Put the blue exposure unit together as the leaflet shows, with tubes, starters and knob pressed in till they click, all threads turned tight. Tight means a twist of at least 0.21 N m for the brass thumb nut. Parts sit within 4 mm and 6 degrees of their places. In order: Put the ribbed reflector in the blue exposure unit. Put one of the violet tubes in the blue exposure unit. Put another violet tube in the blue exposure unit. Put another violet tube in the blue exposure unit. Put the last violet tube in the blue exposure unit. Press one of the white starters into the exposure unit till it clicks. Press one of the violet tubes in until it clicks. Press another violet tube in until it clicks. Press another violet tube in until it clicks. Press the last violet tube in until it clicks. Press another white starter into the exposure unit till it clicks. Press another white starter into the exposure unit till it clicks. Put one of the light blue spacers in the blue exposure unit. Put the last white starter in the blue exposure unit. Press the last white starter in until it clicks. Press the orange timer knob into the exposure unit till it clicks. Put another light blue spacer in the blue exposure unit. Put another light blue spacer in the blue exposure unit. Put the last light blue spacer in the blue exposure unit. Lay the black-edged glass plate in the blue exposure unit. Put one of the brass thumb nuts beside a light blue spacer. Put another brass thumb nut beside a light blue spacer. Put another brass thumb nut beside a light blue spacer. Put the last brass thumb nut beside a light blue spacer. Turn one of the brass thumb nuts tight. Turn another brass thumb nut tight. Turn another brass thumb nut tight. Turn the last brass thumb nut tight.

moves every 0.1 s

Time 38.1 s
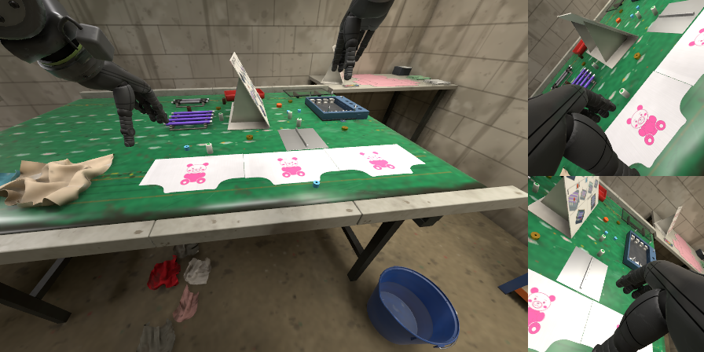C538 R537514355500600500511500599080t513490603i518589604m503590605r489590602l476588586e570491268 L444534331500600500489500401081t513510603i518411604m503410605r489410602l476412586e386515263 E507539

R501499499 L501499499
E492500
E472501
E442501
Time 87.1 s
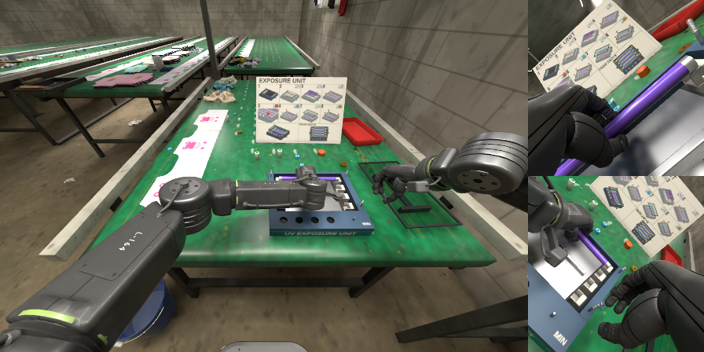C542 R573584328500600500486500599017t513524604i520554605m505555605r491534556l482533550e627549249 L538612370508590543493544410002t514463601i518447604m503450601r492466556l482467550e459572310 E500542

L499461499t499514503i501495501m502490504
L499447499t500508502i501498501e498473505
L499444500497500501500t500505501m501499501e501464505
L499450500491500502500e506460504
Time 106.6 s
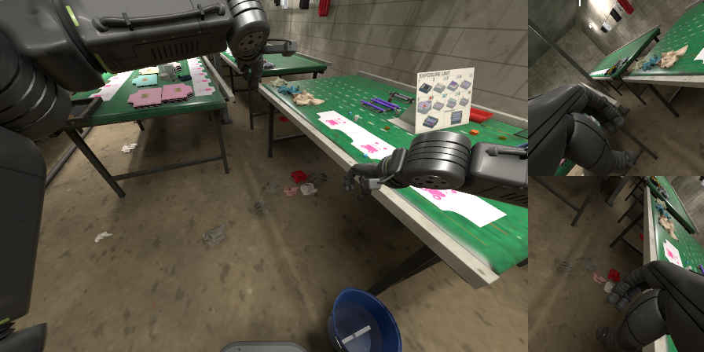C542 R556584331500600500486500599027t512519604i520559605m505560605r491534556l482533550e623538263 L493532379499593537501537407028t512481605i519440605m505440605r492466556l482467550e431511294 E500542

B556517463
B557518461
B558518460
B560518460
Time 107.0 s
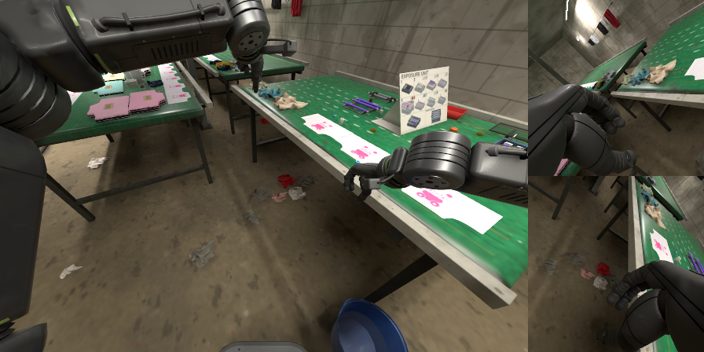C542 R556584330500600500486500599027t512519604i520559605m505560605r491534556l482533550e623538262 L493532379499593537501537407028t512481605i519440605m505440605r492466556l482467550e431511294 E500542

B561519460
B562519459
B562519458
B563520457
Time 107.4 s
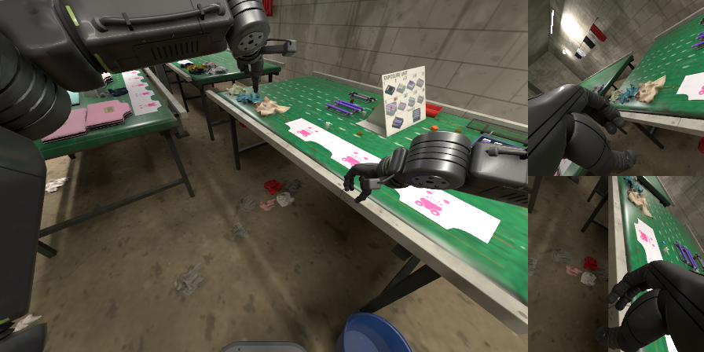C542 R556584330500600500486500599027t512519604i520559605m505560605r491534556l482533550e623537262 L493532379499593537501537407028t512481605i519440605m505440605r492466556l482467550e431511293 E500542

B564520457
B565520457
B565520457
B565520456
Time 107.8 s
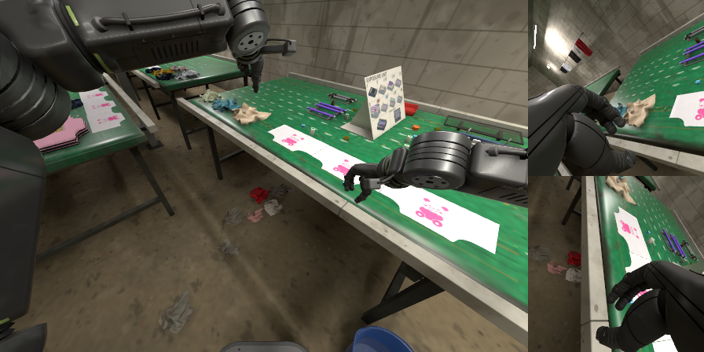C542 R556584330500600500486500599027t512519604i520559605m505560605r491534556l482533550e622538264 L493532379499593537501537407028t512481605i519440605m505440605r492466556l482467550e431511298 E500542

B565519456
B565520456
B565520456
B565520456
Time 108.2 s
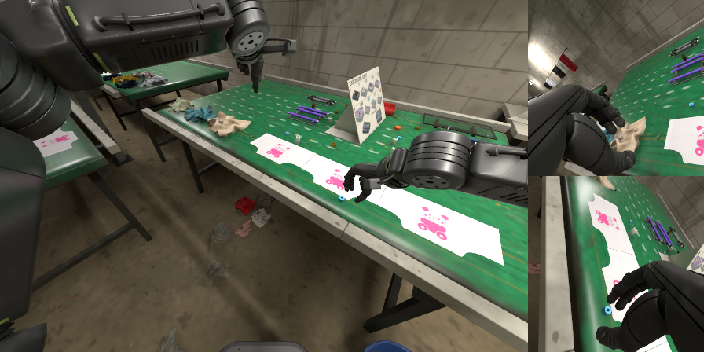C542 R556584330500600500486500599027t512519604i520559605m505560605r491534556l482533550e623538262 L493532379499593537501537407028t512481605i519440605m505440605r492466556l482467550e431511293 E500542

B565520457
B564520457
B563519457
B563519458
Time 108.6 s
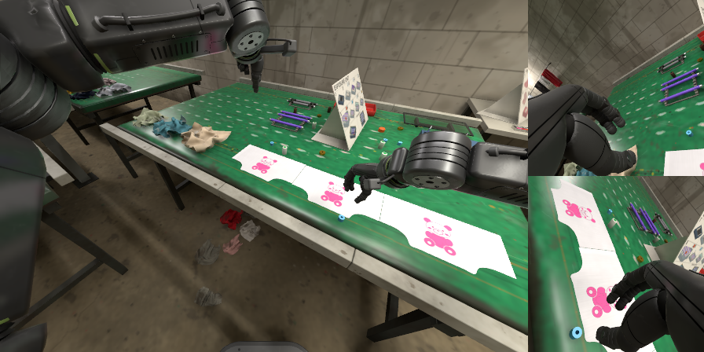C542 R556584330500600500486500599027t512519604i520559605m505560605r491534556l482533550e622537263 L493532379499593537501537407028t512481605i519440605m505440605r492466556l482467550e431511297 E500542

B562519459
B561519459
B560519459
B559519460
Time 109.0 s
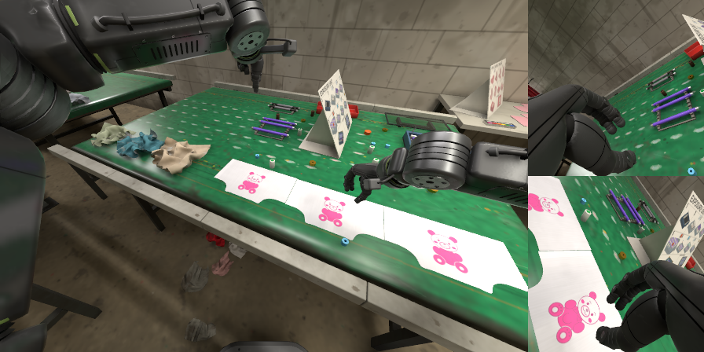C542 R556584330500600500486500599027t512519604i520559605m505560605r491534556l482533550e623538262 L493532379499593537501537407028t512481605i519440605m505440605r492466556l482467550e431511293 E500542

B558518461
B556517462
B555517464
B553517465
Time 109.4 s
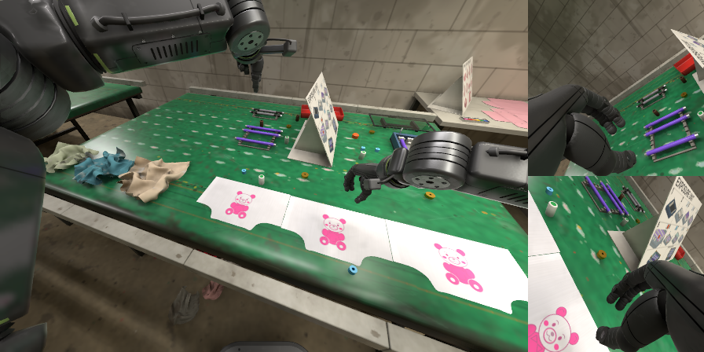C542 R556584330500600500486500599027t512519604i520559605m505560605r491534556l482533550e623538262 L493532379499593537501537407028t512481605i519440605m505440605r492466556l482467550e431511294 E500542

B552516465
B550516466
B548515468
B546515469
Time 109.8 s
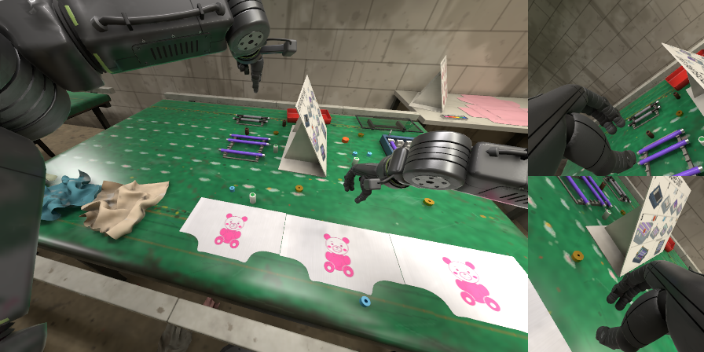C542 R556584330500600500486500599027t512519604i520559605m505560605r491534556l482533550e622538263 L493532379499593537501537407028t512481605i519440605m505440605r492466556l482467550e431511297 E500542

B544514470
B541513472
B539513474
B537512475
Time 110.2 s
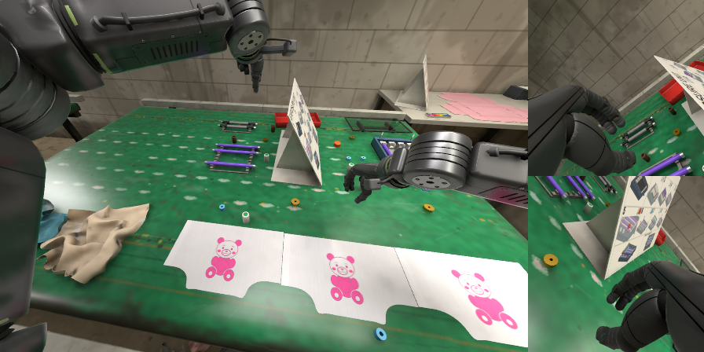C542 R556584330500600500486500599027t512519604i520559605m505560605r491534556l482533550e622538262 L493532379499593537501537407028t512481605i519440605m505440605r492466556l482467550e431511295 E500542

B535511476
B533511478
B530510480
B528509481
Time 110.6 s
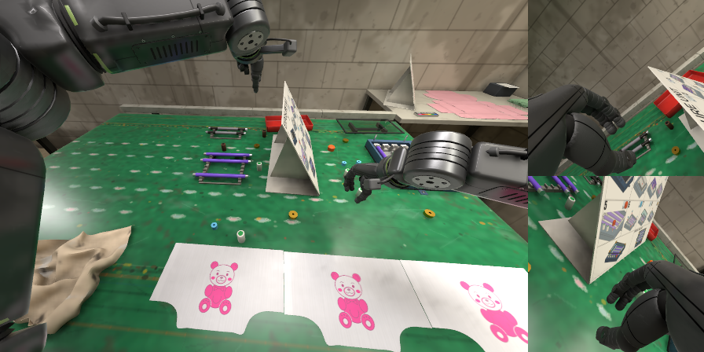C542 R556584330500600500486500599027t512519604i520559605m505560605r491534556l482533550e622537263 L493532379499593537501537407028t512481605i519440605m505440605r492466556l482467550e431511297 E500542

B525508483
B522508485
B519507487
B517506488
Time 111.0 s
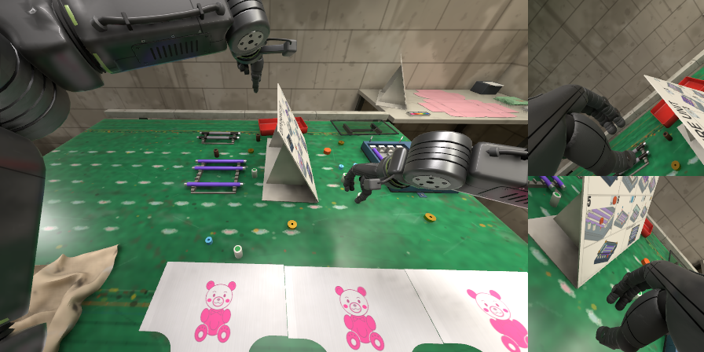C542 R556584330500600500486500599027t512519604i520559605m505560605r491534556l482533550e622538263 L493532379499593537501537407028t512481605i519440605m505440605r492466556l482467550e431511296 E500542

B515505490
B512504492
B509503494
B506502496
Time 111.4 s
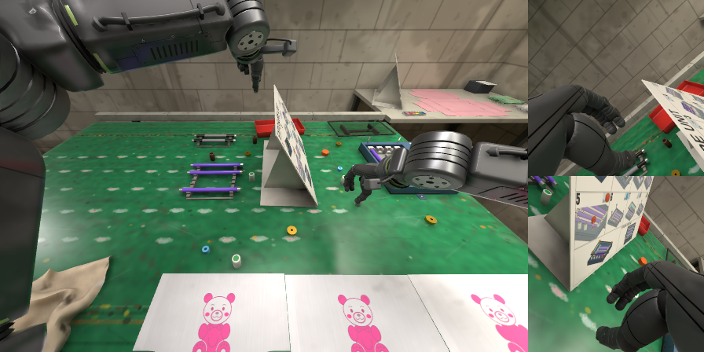C542 R556585330500600500486500599027t512519604i520559605m505560605r491534556l482533550e622537263 L493532379499593537501537407028t512481605i519440605m505440605r492466556l482467550e431511297 E500542

hold
hold
hold
L490513500
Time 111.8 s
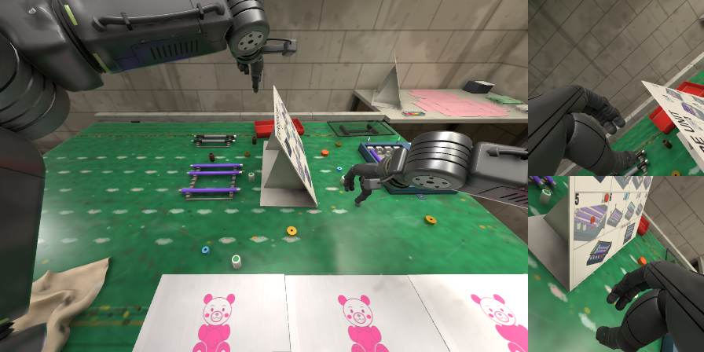C542 R556584330500600500486500599027t512519604i520559605m505560605r491534556l482533550e622538264 L493532379499593537501537407028t512481605i519440605m505440605r492466556l482467550e431511298 E500542

L479528501
L467546502
L459556502e461523500
L455563502e460527499
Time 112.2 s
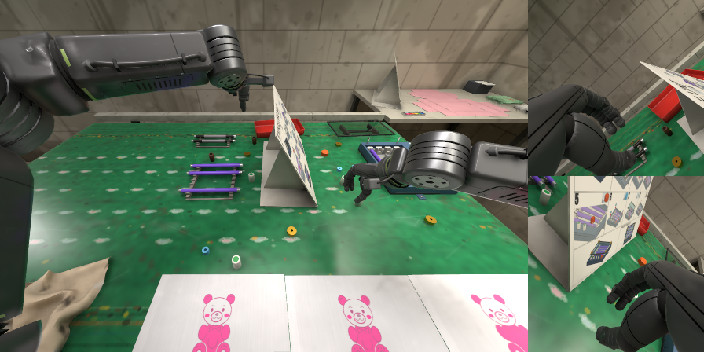C542 R556584330500600500486500599027t512519604i520559605m505560605r491534556l482533550e622537263 L482548380499593538501538407028t512481605i519440605m505440605r492466556l482467550e421517298 E500542

L453566502e461530498
L453567502e463533497
L453567503e466534496
L453567503e469535495
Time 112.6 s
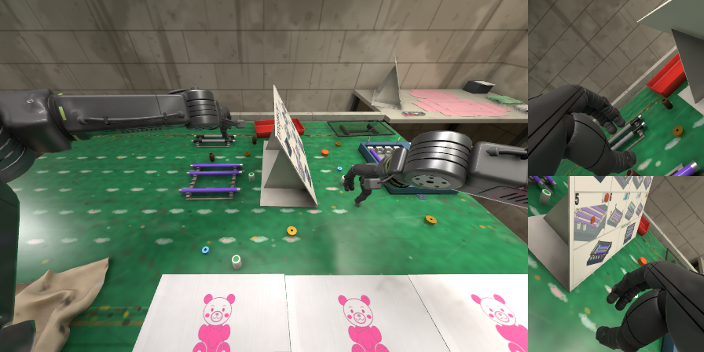C542 R556584330500600500486500599027t512519604i520559605m505560605r491534556l482533550e622538263 L466571381499593538501538407028t512481605i519440605m505440605r492466556l482467550e408527297 E500542

L453567502e471536494
L455567502500499500500e474536493
L457566502e479536494
L468560501
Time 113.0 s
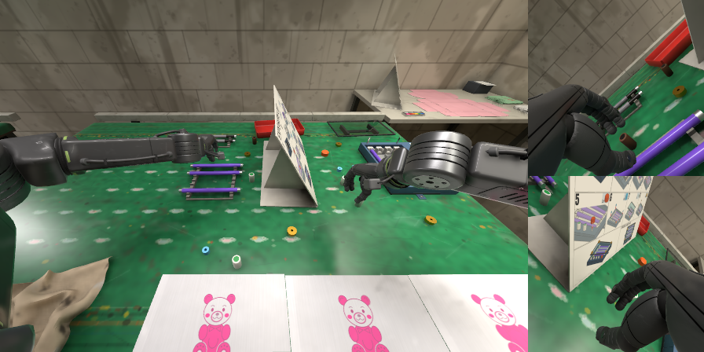C542 R556584330500600500486500599027t512519604i520559605m505560605r491534556l482533550e622537263 L452593382499593538502538407028t512481605i519440605m505440605r492466556l482467550e399539294 E500542

L481551500
L491532499
L497515499
hold
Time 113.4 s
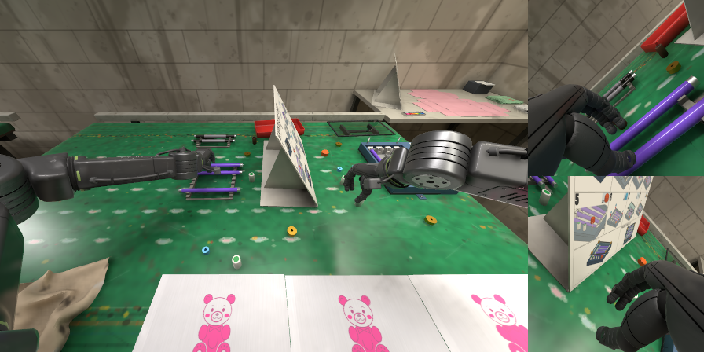C542 R556584330500600500486500599027t512519604i520559605m505560605r491534556l482533550e622537263 L448604382499593537502537407028t512481605i519440605m505440605r492466556l482467550e397547294 E500542

L500500499
hold
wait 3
L501499500
hold
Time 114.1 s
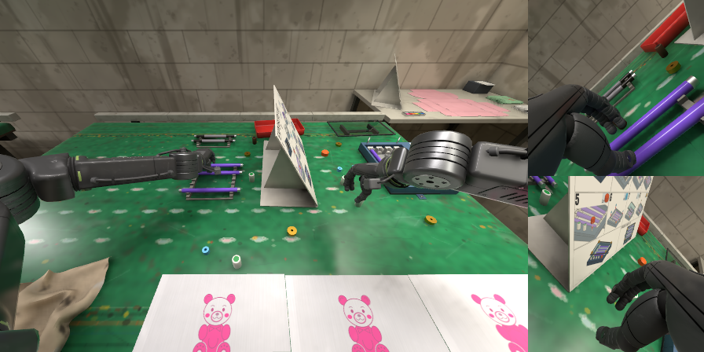C542 R556584330500600500486500599027t512519604i520559605m505560605r491534556l482533550e622537263 L448604382499593538502538407028t512481605i519440605m505440605r492466556l482467550e397547294 E500542

hold
hold
hold
L503507498
L505515498
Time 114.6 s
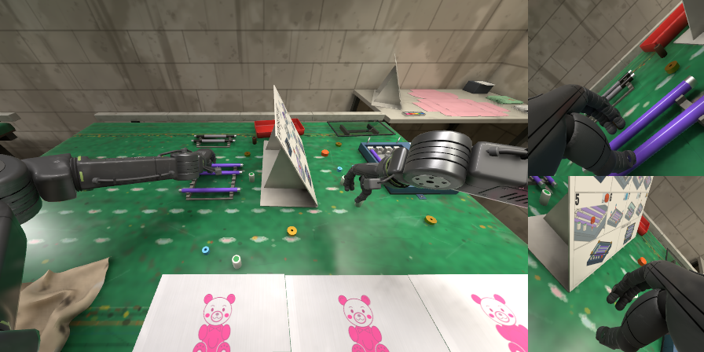C542 R556584330500600500486500599027t512519604i520559605m505560605r491534556l482533550e622537264 L449606382499593538502538407028t512481605i519440605m505440605r492466556l482467550e397548295 E500542

L505522498500499499500
L503523499e506512506
L501516499
hold
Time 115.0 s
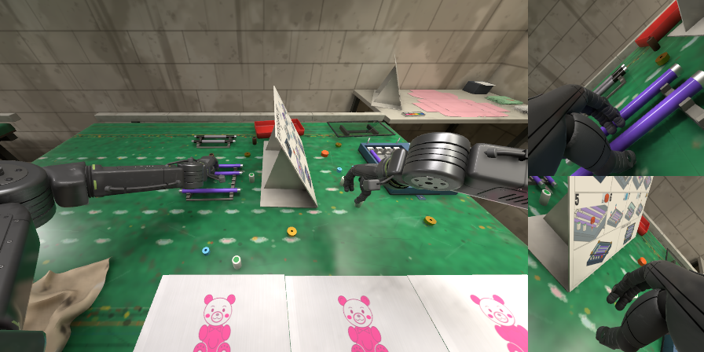C542 R556585330500600500486500599027t512519604i520559605m505560605r491534556l482533550e622538263 L450613382499593537503537407028t512481605i519440605m505440605r492466556l482467550e399552296 E500542

hold
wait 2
Lt501491501i499504501m498505501
Lt502485498i499509498m498509497
Lt502484497i499509498m499509497
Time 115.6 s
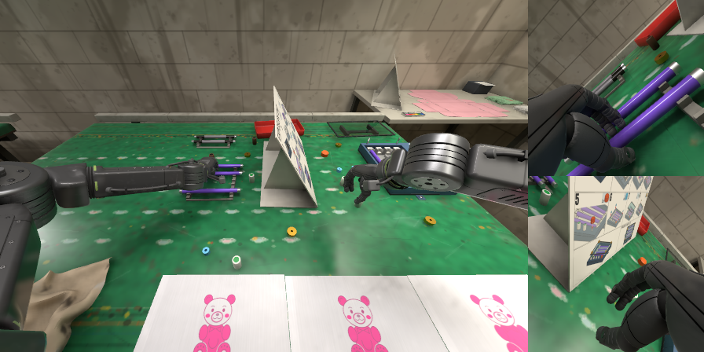C542 R556585330500600500486500599027t512519604i520559605m505560605r491534556l482533550e622538264 L450614382499593537503537407018t513475605i519444606m504444605r492466556l482467550e399553296 E500542

Lt503482495i499509497m500509496
Lt502481493i499509497m500508496
Lt501481493
Lt501481492
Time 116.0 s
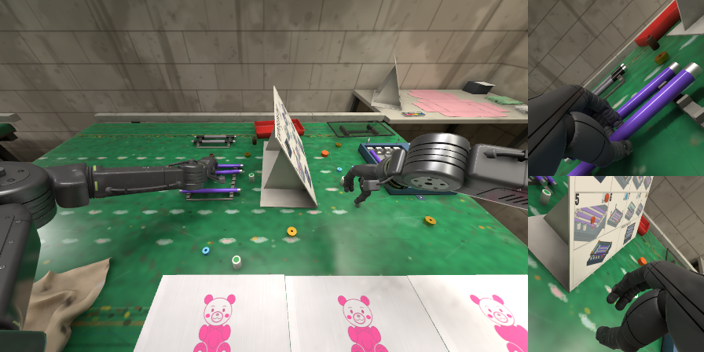C542 R556585330500600500486500599027t512519604i520559605m505560605r491534556l482533550e622538264 L450614382499593537503537407010t514469604i518447604m503447603r492466556l482467550e399553296 E500542

Lt501481492m501508496
hold
hold
R485501497501499500500 L500497499
R468504494501497500500 L500493499
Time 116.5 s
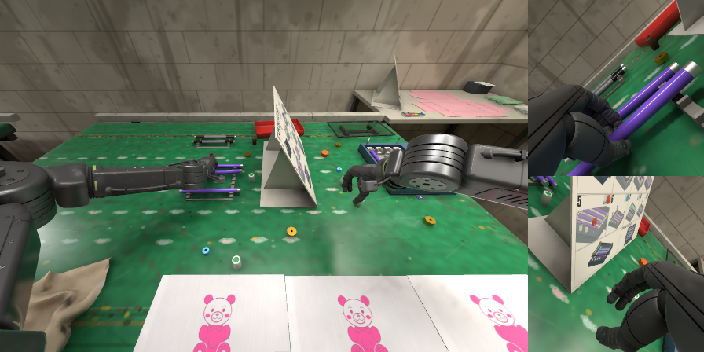C542 R554585330500600501485499599027t512519604i520559605m505560605r491534556l482533550e622537264 L450613382499593537503537407009t514469604i518447604m503447603r492466556l482467550e399553296 E500542

R448506491502496500500 L499481499
R435508489502495501500 L496469499
R427509488503494501500e454474554 L486459499e490477489
R424509487503493502500e445476556 L472455499e485475481
